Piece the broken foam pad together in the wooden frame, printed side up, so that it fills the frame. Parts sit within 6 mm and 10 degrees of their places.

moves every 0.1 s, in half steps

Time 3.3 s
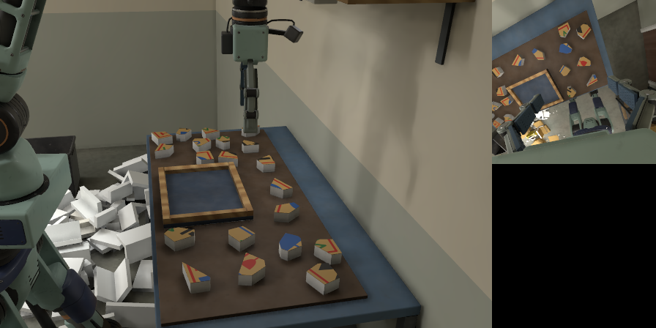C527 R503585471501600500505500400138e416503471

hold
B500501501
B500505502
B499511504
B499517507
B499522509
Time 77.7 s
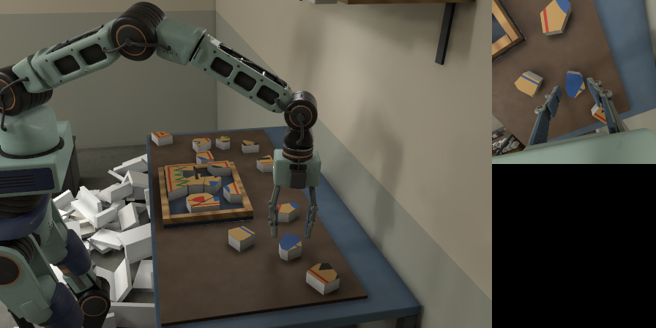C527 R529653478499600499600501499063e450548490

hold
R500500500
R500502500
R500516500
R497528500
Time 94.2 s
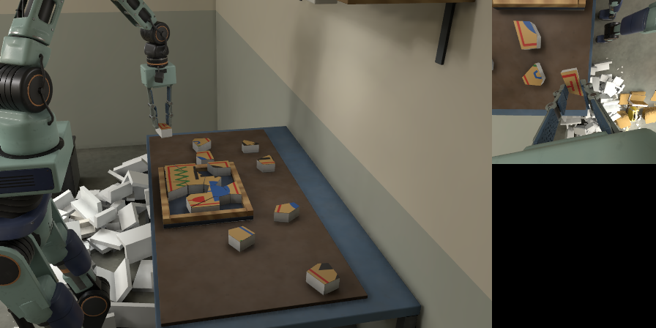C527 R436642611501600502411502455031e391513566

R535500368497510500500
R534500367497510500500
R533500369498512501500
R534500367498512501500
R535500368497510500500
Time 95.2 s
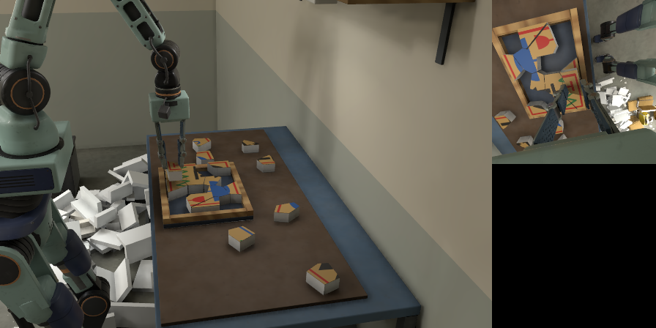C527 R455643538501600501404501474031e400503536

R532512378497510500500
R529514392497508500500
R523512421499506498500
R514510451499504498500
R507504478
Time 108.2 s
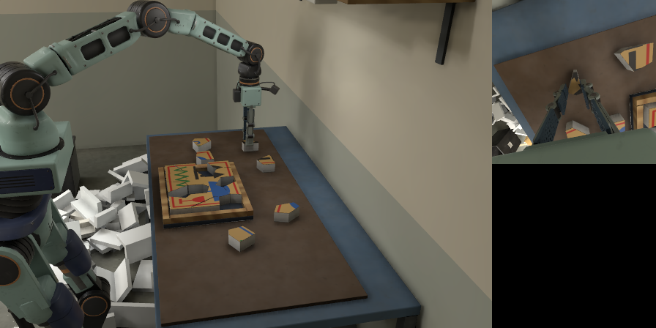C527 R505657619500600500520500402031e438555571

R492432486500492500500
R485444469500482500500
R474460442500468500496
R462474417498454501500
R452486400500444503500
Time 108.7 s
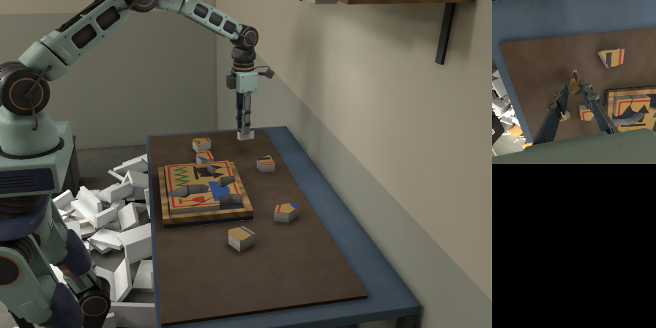C527 R500643607501600501542500409029e432536562

R449494392500438503500
R449498392498438501500
R448500390498438501500
R448504390497438502500
R449508392497438502500
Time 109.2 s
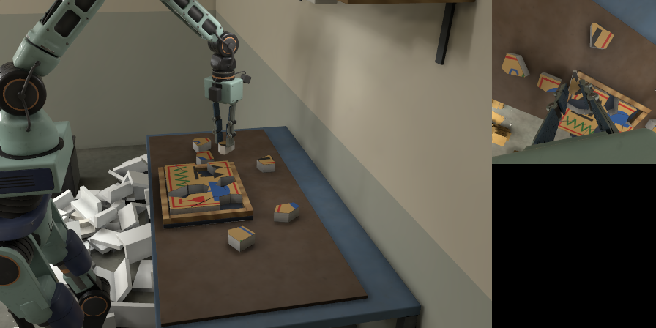C527 R486642577501600500585499448029e425518542

R453510401498442501500
R457512410498448501500
R469512434500462503500
R481510459500476503500
R493506483498488501500
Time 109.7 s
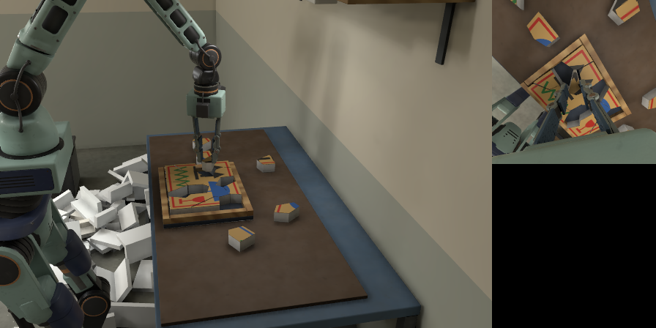C527 R476645556500600500599500487029e422512529

R497500495
hold
hold
R503506500502504499500
R503512500503506498500
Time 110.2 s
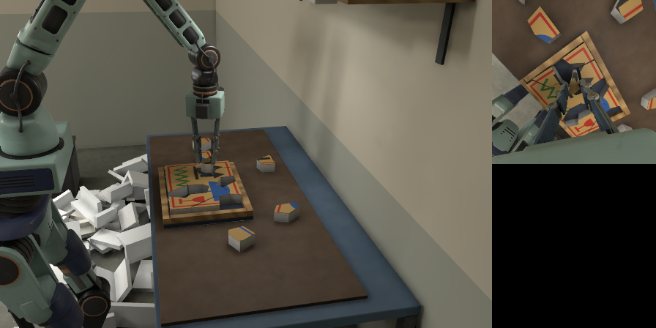C527 R476646556501600500599499487029e422512529

R503520500
R501526502
R500528500500502500500
R500522500
R498514501
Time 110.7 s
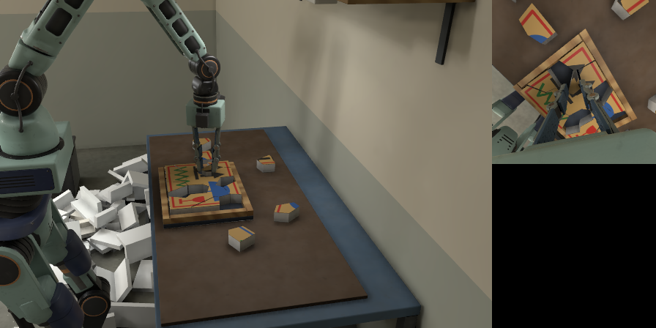C527 R476652556501600501599499485029e425515530

R500506500500500500520
R500502500
hold
hold
hold
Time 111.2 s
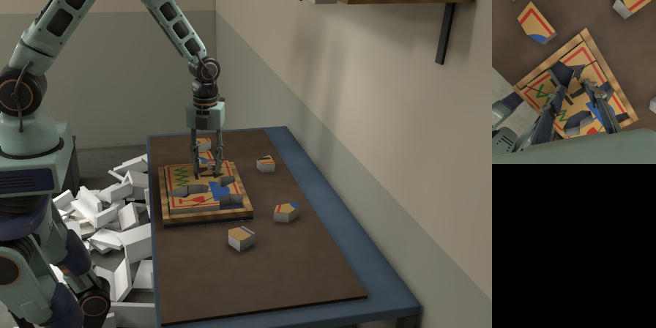C527 R476653556501600501599499485049e426515531

hold
R499482506
R498466514500502500500
R493466539500508500500
R489478568500514500518
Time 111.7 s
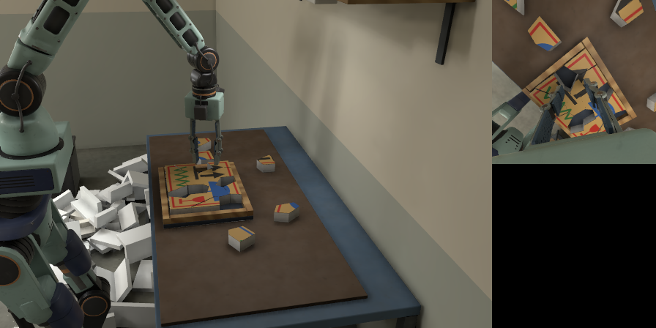C527 R475647562501600501598499481049e422513532

R484490596498520501500
R480498611498524501500
R480502621500526500500e494520572
R480502621501526502500e493524573
R480508621501526502500e494530572
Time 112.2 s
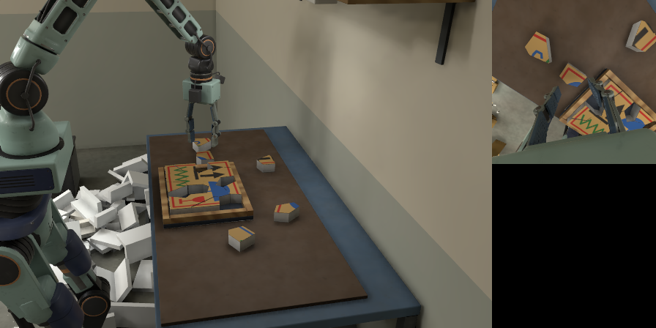C527 R470647593500600500591500459067e420517549

R480516621500526500500e499536572
R481524613500524500500
R482528603502520499500
R486526571502514499500
R494518543502510499500
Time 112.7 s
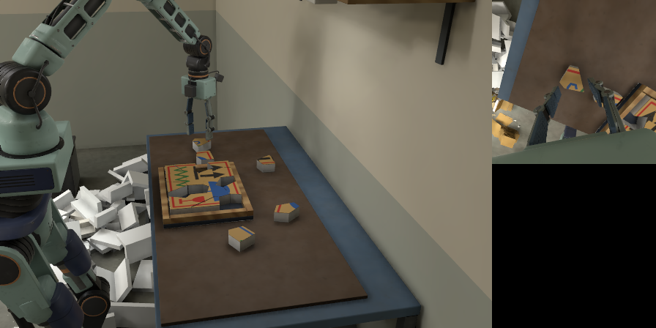C527 R465653619500600500582500442067e420528567

R498508518
hold
hold
hold
R500516500
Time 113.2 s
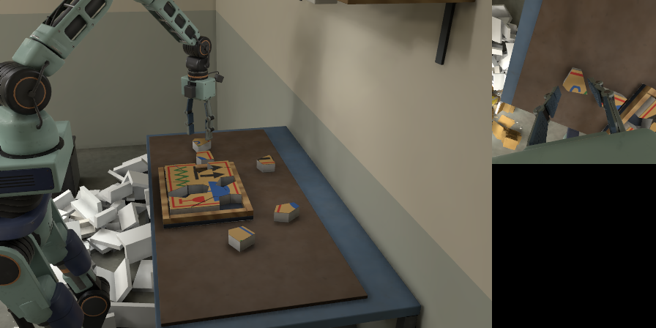C527 R465653621500600500581500441067e420529568

R500530500
R500528500
R500514500
hold
R500500500502500499466
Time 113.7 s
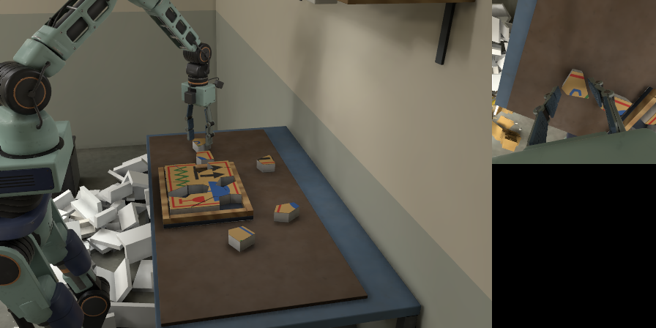C527 R465659621500600500581500441067e421532570

R500500500
hold
hold
hold
hold
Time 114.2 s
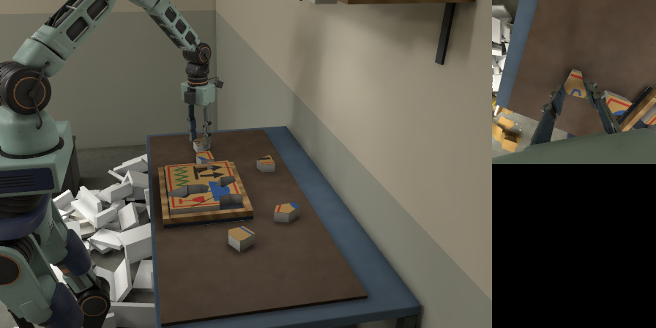C527 R465658621501600501581500441046e421531569

R500498500
R500472500
R499442498498502501500
R499432488500512500500
R500444476500524500500
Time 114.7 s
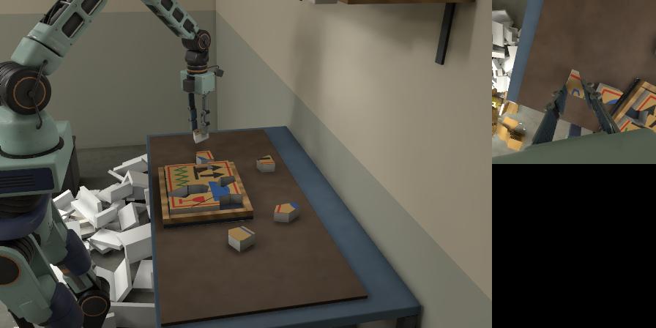C527 R465647619501600501577500436036e418526566

R498460455498546501496
R498474438498564501500
R498488423500578500500
R499496418500584500500
R498500416498586501500
